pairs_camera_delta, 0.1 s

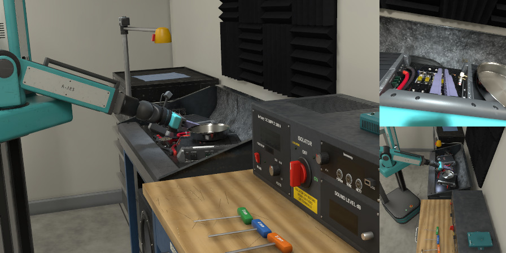R 70 16 2112, 90 28 34, 29 20 -94, 8. Camera 1340, -5 -98 -22

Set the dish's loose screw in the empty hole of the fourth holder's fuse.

position x=+1 y=+6 z=+1 grip=-3
